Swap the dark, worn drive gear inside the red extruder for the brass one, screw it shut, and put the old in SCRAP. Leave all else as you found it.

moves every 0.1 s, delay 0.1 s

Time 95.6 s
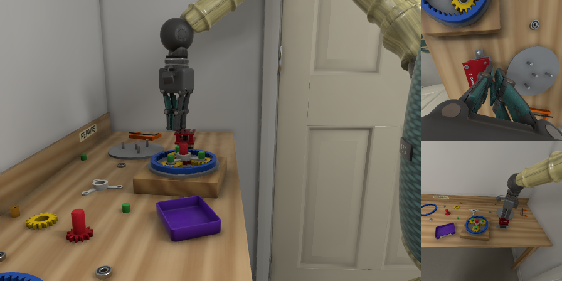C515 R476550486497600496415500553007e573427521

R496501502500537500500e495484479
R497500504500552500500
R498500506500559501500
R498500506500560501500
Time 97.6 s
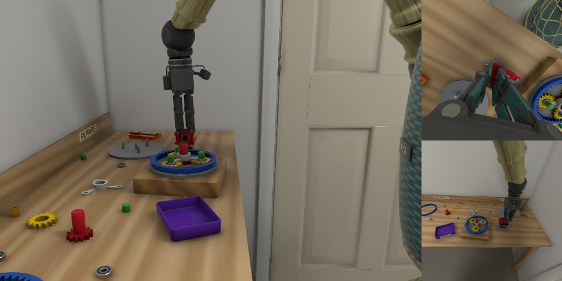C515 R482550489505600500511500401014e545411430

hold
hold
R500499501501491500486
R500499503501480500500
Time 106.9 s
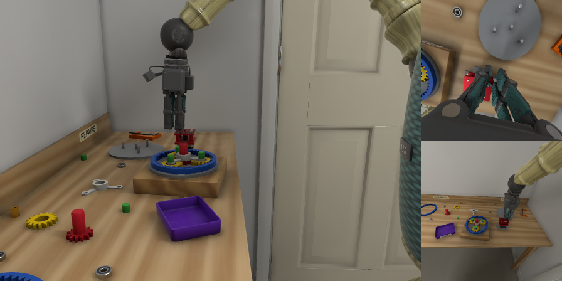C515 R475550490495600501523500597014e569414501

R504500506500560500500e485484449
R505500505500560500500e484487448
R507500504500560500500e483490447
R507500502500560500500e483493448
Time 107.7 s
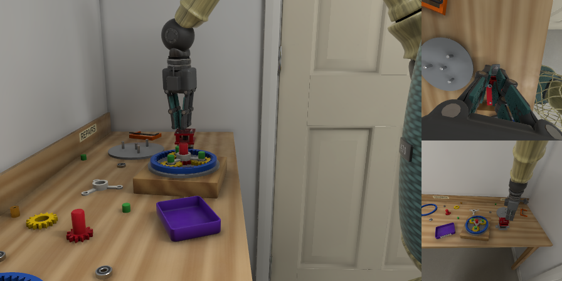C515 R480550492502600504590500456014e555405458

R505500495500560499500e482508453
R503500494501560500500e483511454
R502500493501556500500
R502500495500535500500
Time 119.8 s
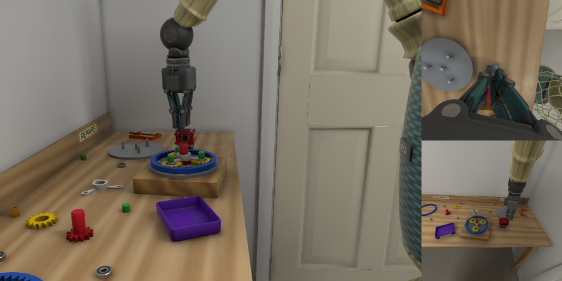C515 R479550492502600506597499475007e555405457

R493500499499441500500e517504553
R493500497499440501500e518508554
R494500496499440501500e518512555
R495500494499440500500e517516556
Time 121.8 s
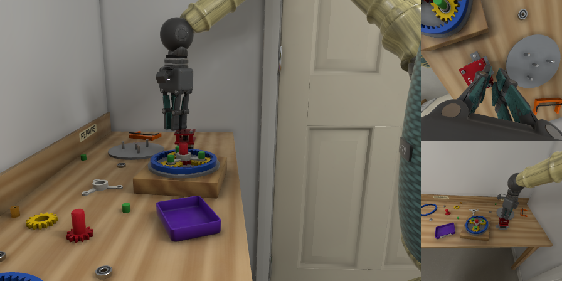C515 R475550486496600497440500580014e573426520

R498499507500559500500e490470458
R499499507500560500500e489471453
R500499506500560500500e487473450
R502499506500560500500e486476448
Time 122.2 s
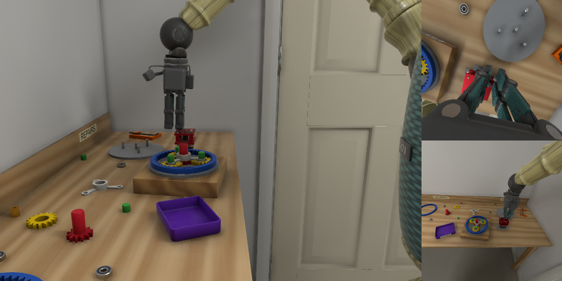C515 R475550489495600500513500599014e570416506

R503499506501561500500e485479446
R504499505501558500500
R503499503500537500500
R501499501500514500500
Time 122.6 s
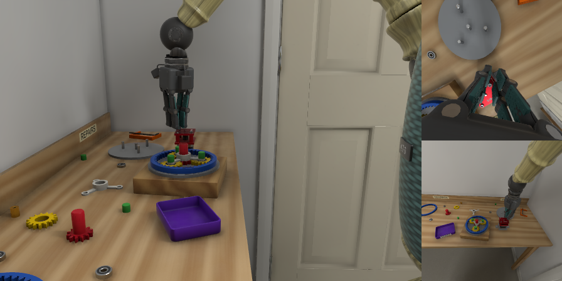C515 R476549491497600504585500553014e563407481

R501500501
hold
R500500498
hold
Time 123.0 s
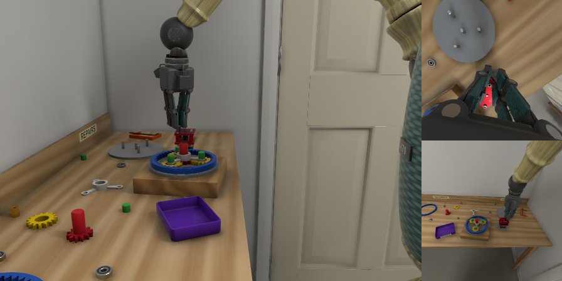C515 R476550492497600505586500551014e563407481

hold
R501500500
hold
hold
hold
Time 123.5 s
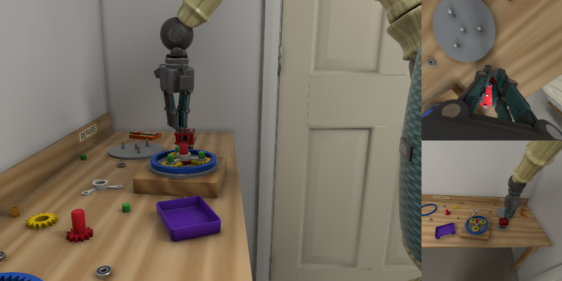C515 R476550492497600505586500551014e563407480

R500500500500500500486
hold
hold
hold
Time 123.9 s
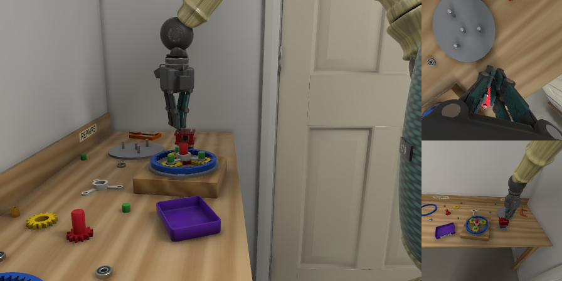C515 R476550492497600505586500551007e563407480

hold
hold
R498499498500480500500
R496499497500459500500
R496498496500451500500e514514546
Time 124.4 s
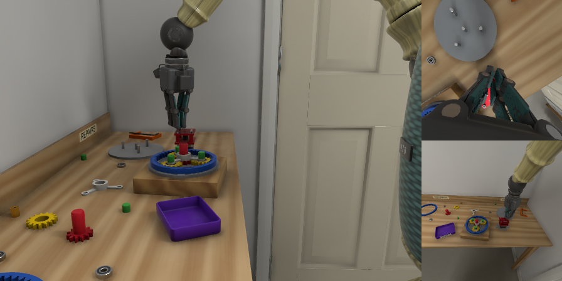C515 R476550491497600505580499560007e563407483

R496497494499451500500
R498497494499451500500
R499496494499451500500
R500496494499451500500e514524545
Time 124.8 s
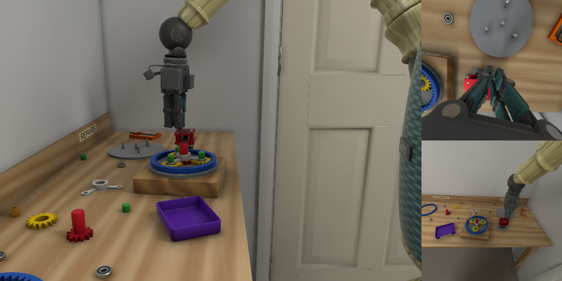C515 R475550489496600502519499598007e569414501

R501497494499454500500e512525541
R501501497499471500500
R500501498
hold
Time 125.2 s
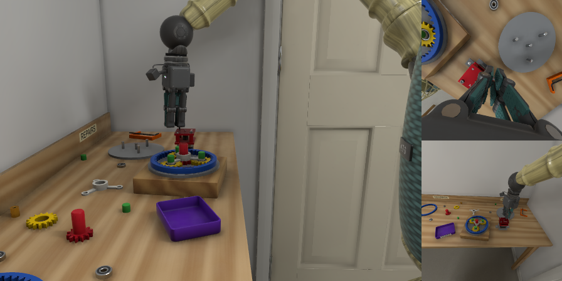C515 R475549488496600497458500591007e573423516

hold
R500494501500502500500
R499489506500507500500
R498491521500522500500
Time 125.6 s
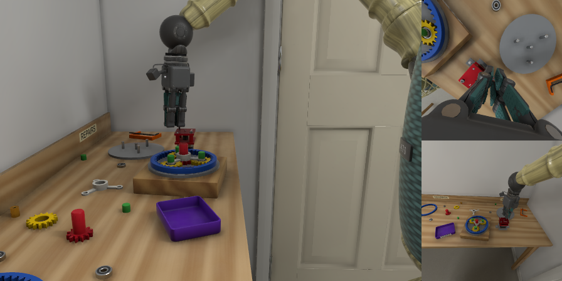C515 R475548488496600498459500591007e574422516

R496498537501539500500e500490488
R494505546501547500500
R493512544500546500500
R496524528500530501500
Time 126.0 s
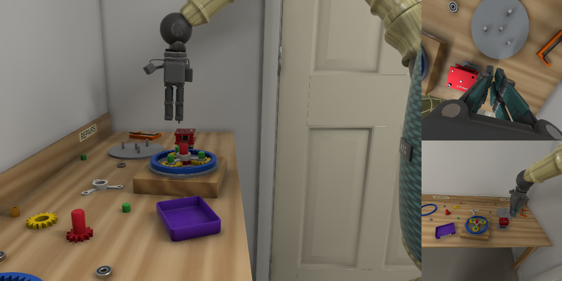C515 R473547504495600500515500599007e572419510

R499535512501513501500
R500537503
R500529500e484512502
R500520499e490509503
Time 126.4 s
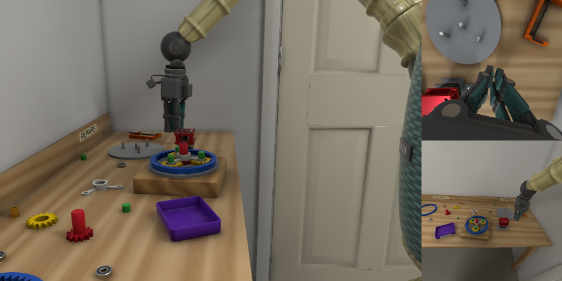C515 R472560509495600502534500594007e565422509

R501512499500500500500e493506502
R500506499
hold
hold
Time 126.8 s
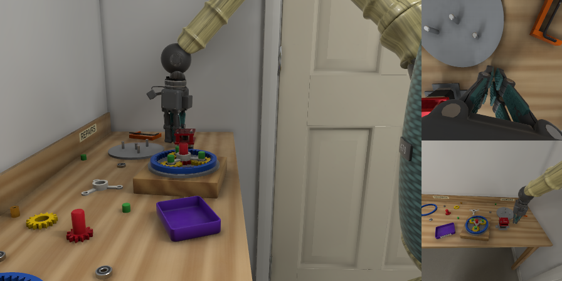C515 R472566509495600502534500594007e562425510

hold
hold
hold
R500499500
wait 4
R500502499
R500504499
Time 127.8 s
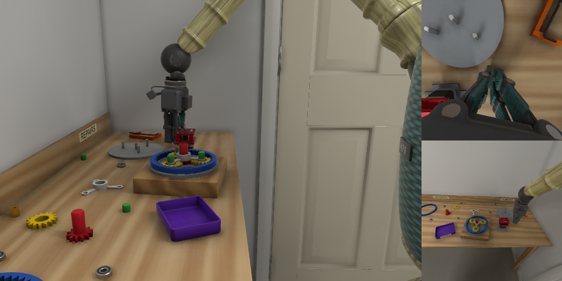C515 R472566509495600502534500594007e562424510

R500505500
R500500500
hold
hold
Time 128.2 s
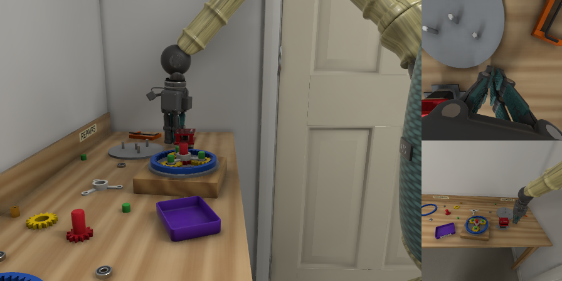C515 R472567509495600502534500594007e561425510

R500500499
hold
hold
R500499500
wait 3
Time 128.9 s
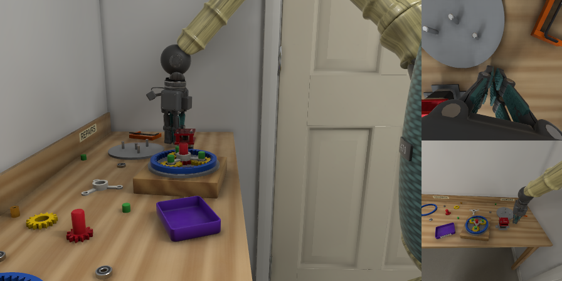C515 R472567509495600502534500594007e561425510

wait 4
R500499500500500500512
hold
hold
hold
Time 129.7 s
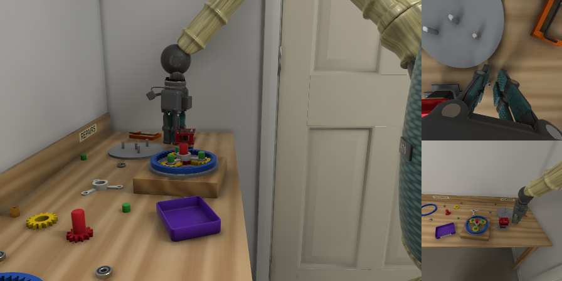C515 R472566509495600502534500594019e562425510

hold
hold
hold
hold
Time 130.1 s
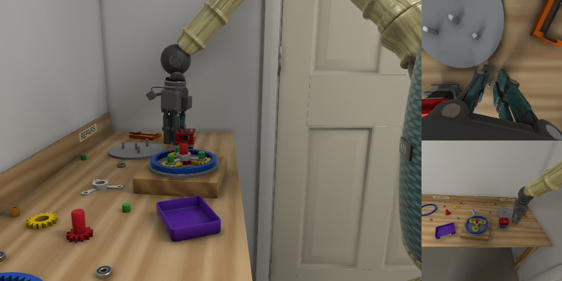C515 R472566509495600502534500594019e562425510

hold
R500489499
R501477499
R501463499
R502457496500505500500
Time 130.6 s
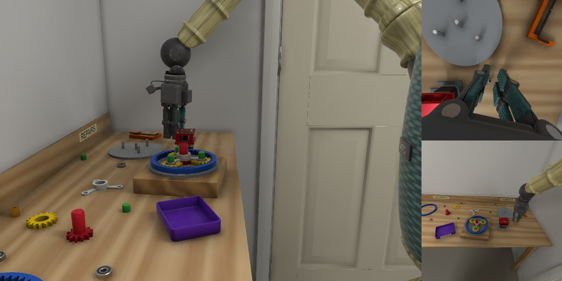C515 R472558509495600502534500594019e566421509

R505464484499523499500e510475474
R510477470499541497500e498471454
R513489462498552497500
R514496459497556498500
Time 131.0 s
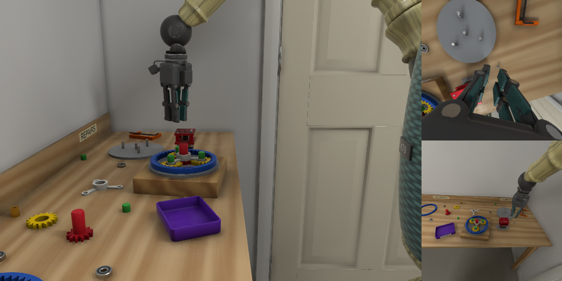C515 R475547501498600502570500572019e568412498

R514499460497557498500
R514500460496557499500e492484442
R513500461496555500500e496487447
R513500465496551500500e498489450
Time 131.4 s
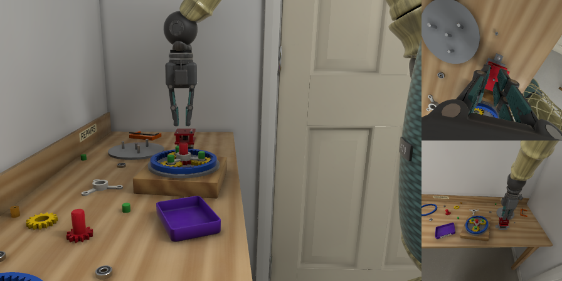C515 R481547483499600498600500495019e564403471

R510504475497537500500e497494464
R505509485499521500500e495499481
R502510494499509500500e494502494
R500509499e495503501
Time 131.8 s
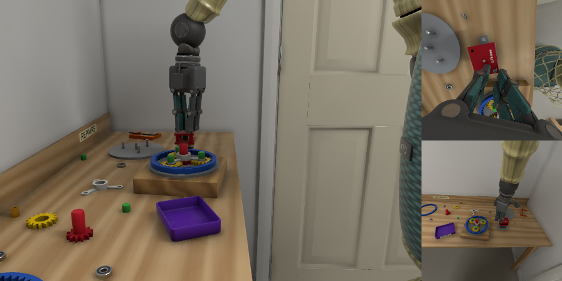C515 R485549474498600496587500450019e562400455

Re497502502
R501501499500500500500
hold
hold
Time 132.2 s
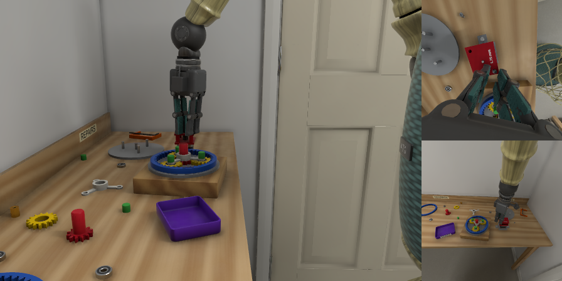C515 R485550474497600496586500449019e561401454

R500501500500499500481
hold
hold
hold
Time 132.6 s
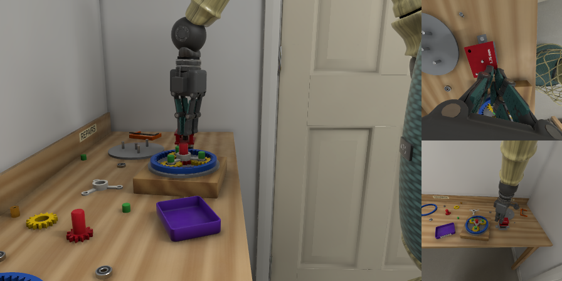C515 R485551474497600496586500449007e561401454

hold
hold
R501500500500493500500
R502500499500487500500
R502500499500485500500
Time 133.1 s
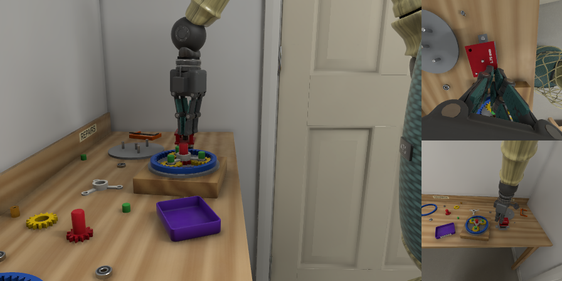C515 R485551474498600496589500455007e561401455

R502500499500485500500
R502500499500484500500
R502500499500483500500e505501519
R503500499499481500500
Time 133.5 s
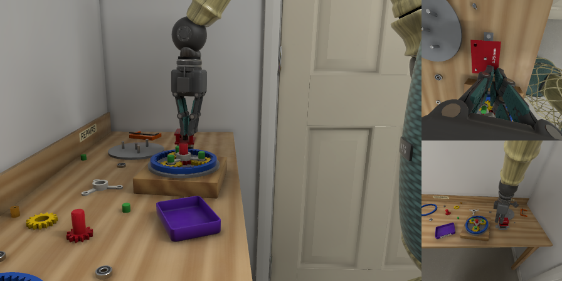C515 R486551473499600496597500477007e563401460

R503500500499480500500
R502500500500487500500
R501500500500495500500
hold
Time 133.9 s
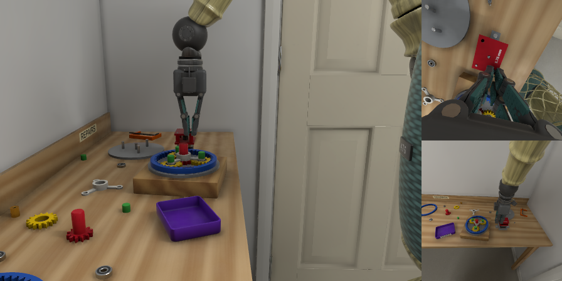C515 R487550473500600495600500499007e565401467

hold
R503501500500476500500
R507501501500452499500
R508501503500442499500e512511550
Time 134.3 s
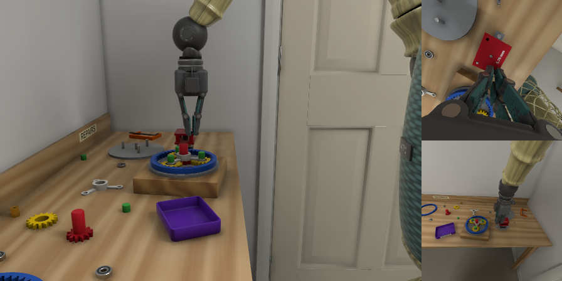C515 R488550473501600496597500523007e566401470

R507501504499441499500
R506501505499440499500
R505501506499440499500
R503501507499440499500e511522549
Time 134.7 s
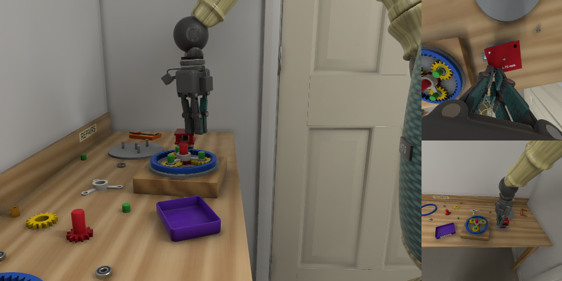C515 R490550475505600498544499590007e571406490

R501501507500441499500e510525548
R500501507500441500500
R498501507499440500500
R496501506500440499500e506528539
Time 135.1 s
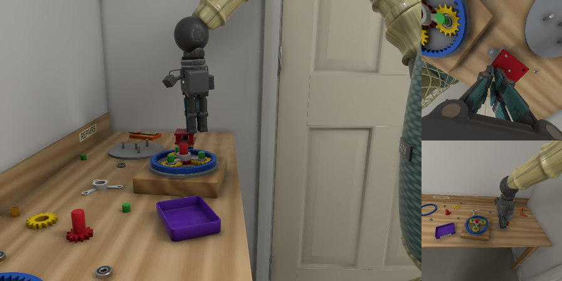C515 R490550479504600503450500586007e576418513

R496501505500444499500e504527534
R497501502500465500500e502517520
R500501500500487500500
R501501500
